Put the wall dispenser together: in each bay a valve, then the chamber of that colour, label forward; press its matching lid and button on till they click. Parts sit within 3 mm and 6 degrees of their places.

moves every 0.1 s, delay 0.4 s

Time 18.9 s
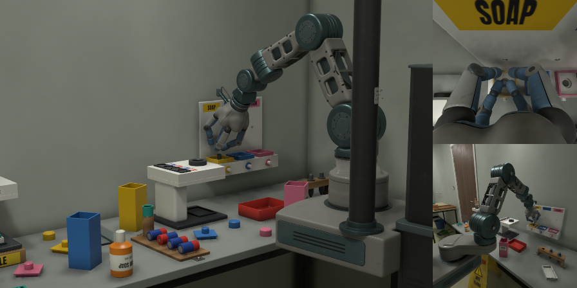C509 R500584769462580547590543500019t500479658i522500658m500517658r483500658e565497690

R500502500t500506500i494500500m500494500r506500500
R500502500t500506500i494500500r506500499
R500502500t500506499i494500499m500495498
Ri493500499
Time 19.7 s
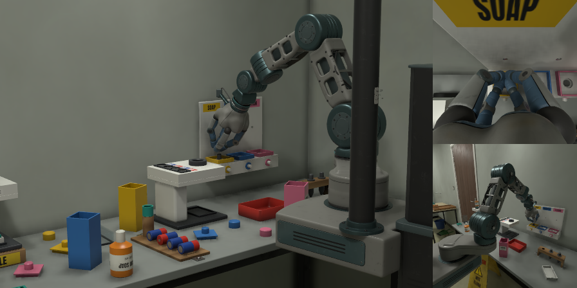C509 R500585769462580547590543500002t500489659i512500659m500511660r489500660e565497691

R500512500
R501515499t500506496
R501519499
R501521499i493500496m500492496
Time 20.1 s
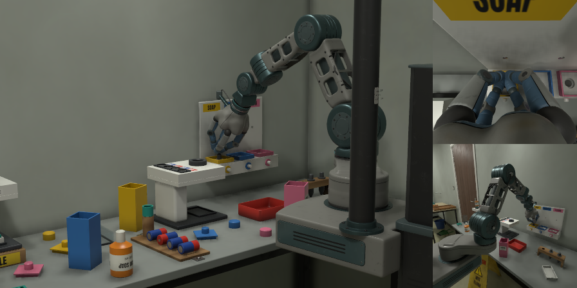C509 R500586769462580547590543500001t500490659i512500659m500510660r489500660e565498691

R501520498t500505497r508500496
R502521498m500493496r507500496
R501522498m500494496
hold
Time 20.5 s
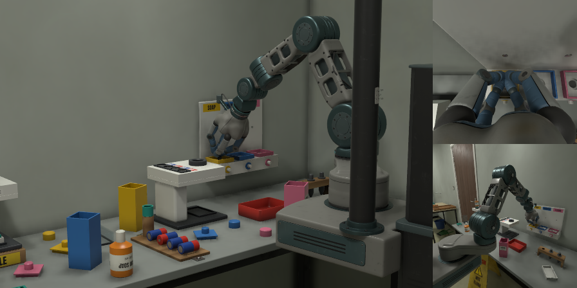C509 R500589770461579548590544501001t500490659i512500659m500510659r490500659e564499692

Ri494500497r506500497
Rt500504498m500495498
Rm500495498r505500497
Rm500496498
Rm500498499r506500497
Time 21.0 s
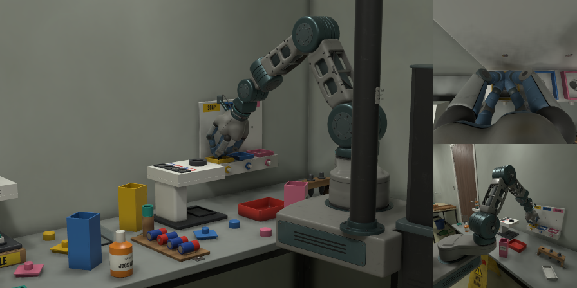C509 R499589770461578549590545501001t500490658i512500658m500509658r490500658e563499693

Rm500499499r505500497
R504515496i494500496
R504512495t500503497
R505505494i494500497r504500498
R506496492t500503498i494500497
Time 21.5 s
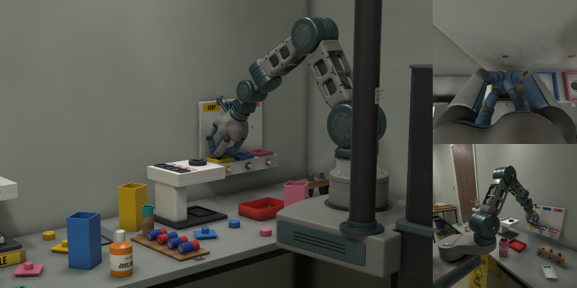C509 R499590770461578549590544501000t500490658i513500659m500507656r489500658e563499693

R511488489
R517483488
R529483492500502500500t500500499i498500498m500501499r501500498
R542489495499504500500t500490500i508500499m500513501r490500500
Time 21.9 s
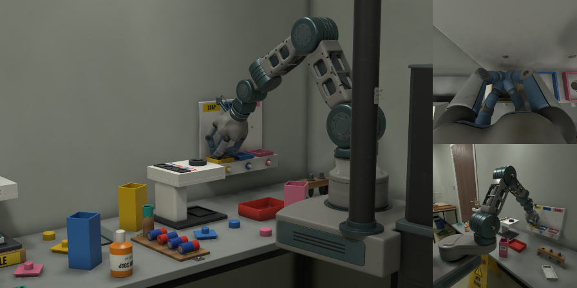C509 R499590770461579548590544501000t500489657i513500658m500507655r488500658e563499693

R551494497499506499500t500481500i517500500m500522501r480500500
R554497500498508499500t500481500i517500500m500521501r481500500e531495488
R553501502498508499500t500489500r488500500
R554503504499509499500i505500500m500505500r496500500
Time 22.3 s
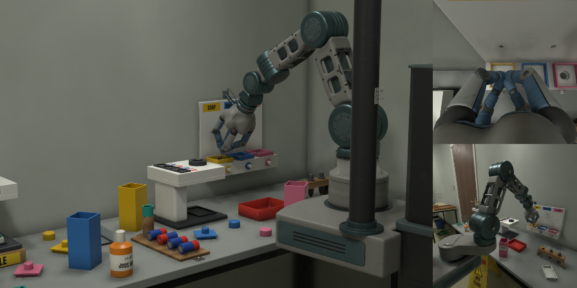C509 R505585766462580547590543500001t500489657i513500658m500509656r487500658e570495687

R553506504499509499500t500500501i501500500
R553507504499509499500t500501500m500499500r501500500
R554510503499509500500
R552512501499508500500i499500500m500498500r502500500
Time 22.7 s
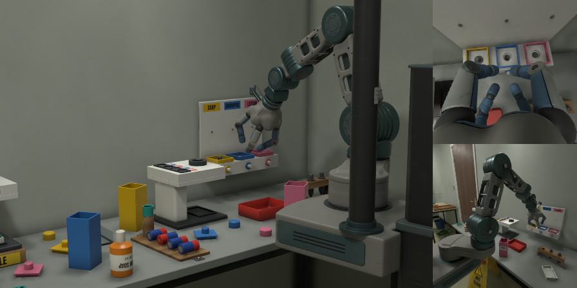C509 R529583766468581550590542489042t500470657i529500657m500530657r469500658e583492682

R548514499499507499500t500501500
R543516498500506499500
R533516498500505500500
R522513498r501500500
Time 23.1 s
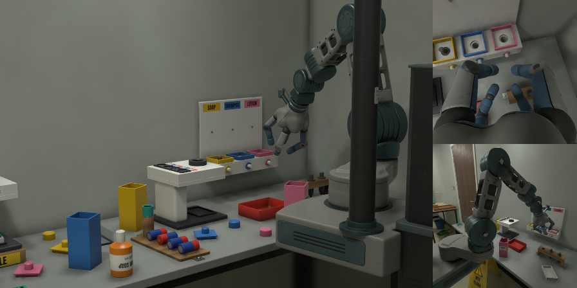C509 R549585768475582552589541479043t500470658i530500657m500531657r468500658e591492679

R512509500i499500500m500499500
R505505500
R501502500
hold
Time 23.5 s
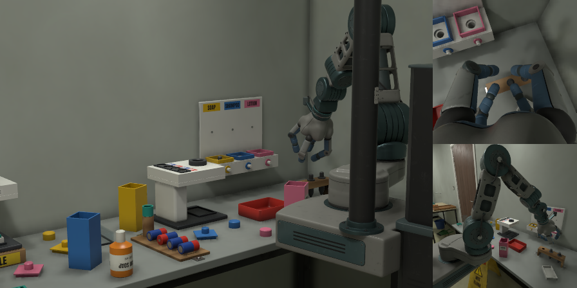C509 R570592768480582554586541469040t500471657i530500657m500530657r470500658e597492679

hold
R500503502
R499506505
R498512508500501499500
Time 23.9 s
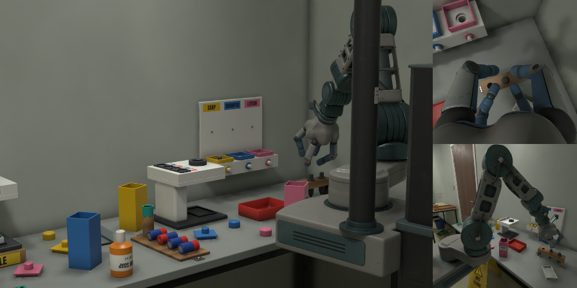C509 R573595768481582554586541468039t500471657i529500657m500529657r471500658e598493681

R497517509499501499500
R498518506
R500517502
R501514500
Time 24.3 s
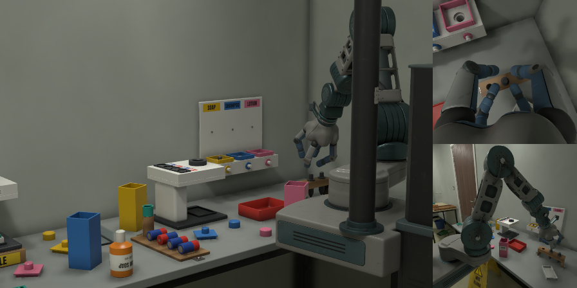C509 R573596769481582554586541468039t500471657i529500657m500529657r471500658e598493682

R500512499t500505500i495500500m500496500r506500499
R500508499
R500505499t500505500i495500500m500496500r505500500
Rt500505500i495500500m500496500r504500500
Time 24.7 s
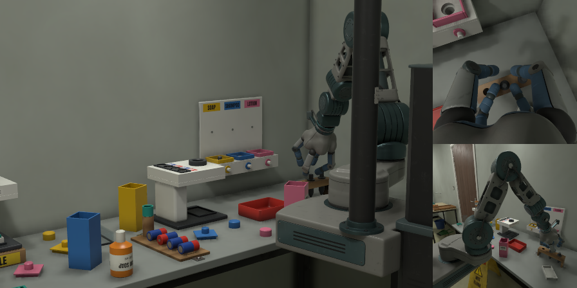C509 R573604771482583553586540467039t500471657i529500657m500529657r471500658e596496689

Rt500505500i495500500m500496500r504500500
Rt500505500i495500500m500496500r505500500
Rt500505500i495500500m500501500r499500500
Rt500505500i495500500r499500500
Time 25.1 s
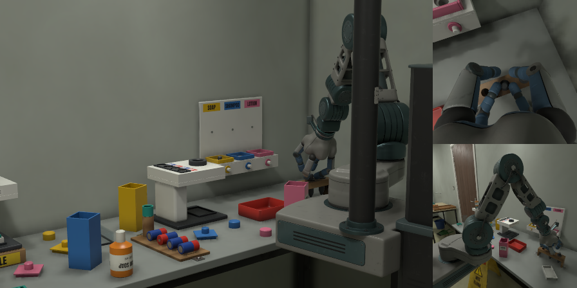C509 R573607771482583553586540467030t500476657i524500657m500525657r476500657e595497691

Rt500505500i495500500
Rt500505500i495500500
Rt500505500i495500500
Rt500505500i495500500
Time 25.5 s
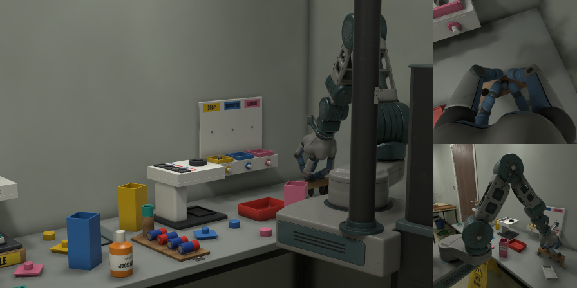C509 R573607771482583553586540467022t500483658i518500657m500524658r478500658e595497692

Rt500505500i495500500
Rt500506499i494500499
Rt500503498i496500498m500498499r504500499
Rt500505497i493500496m500494498r507500498
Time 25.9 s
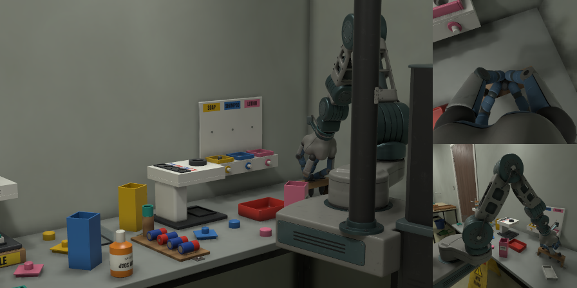C509 R573607771482583553586540467017t500488658i513500658m500524657r477500658e595497692

Rt500504499i494500499m500496501r505500500
Rt500505498i494500497m500497499r504500498
Ri493500496m500496498r505500497
R500500500
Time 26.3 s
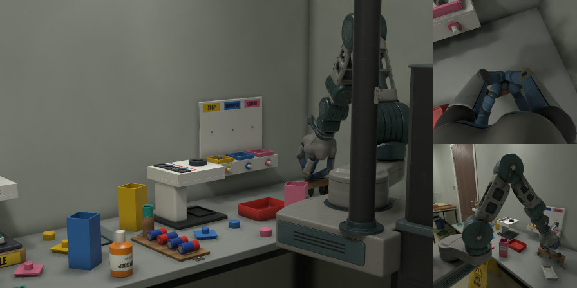C509 R573607771482583553586540467015t500490658i511500659m500524657r478500658e595497692

R500497500t500504497r504500498
R500493500i494500496
R500486500
R500481500t500503498
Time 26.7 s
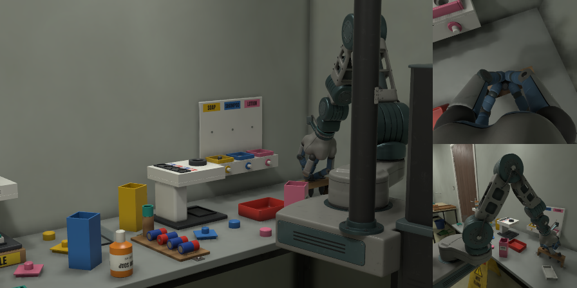C509 R573607771482583553586540467014t500491658i511500659m500524658r479500657e595497692

R500476500i495500497e506494482
R498471499500499500500e507493480
R495463499500497500500
R488457498500495500500
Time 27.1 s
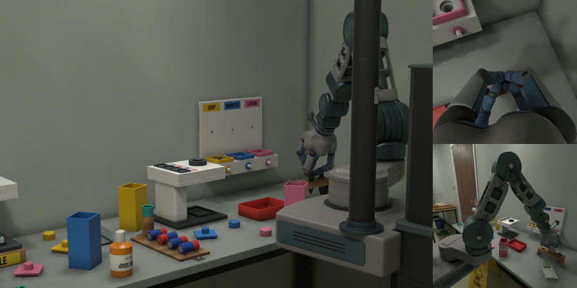C509 R573603771482583553586540467015t500491658i511500658m500524657r479500657e596496689

R477456497500492500500t500503498
R467459496499489500500t500502498
R458466497499488500500i496500497
R454473498500488500500
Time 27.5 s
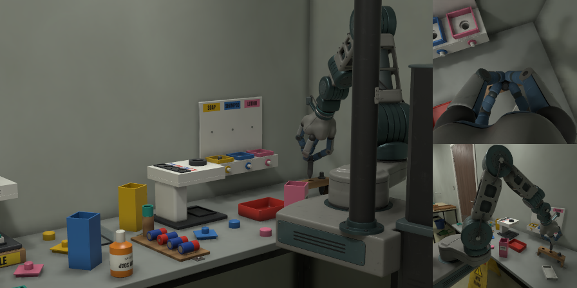C509 R572591770481583553586540469015t500491657i511500657m500524657r479500657e598493681

R450480499500488500500i496500498
R449487500500489500500t500502499
R451497502501491500500
R458504502501493501500i496500498
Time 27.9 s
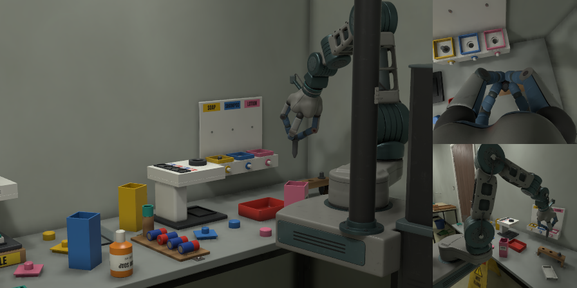C509 R556573768473583549590539483015t500490657i511500657m500524657r479500657e597490674

R470508501
R482508502
R491505501
R497502501500500500500i497500498
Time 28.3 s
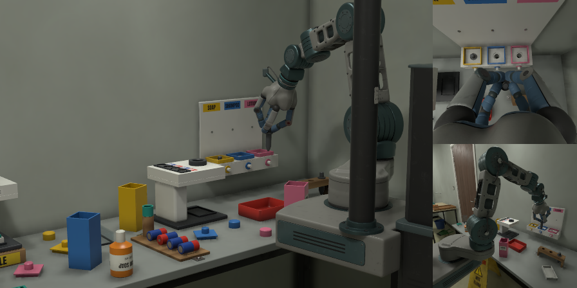C509 R535569768466583545592539497015t500490657i511500657m500524657r479500657e589491678

Rt500501499
hold
hold
hold
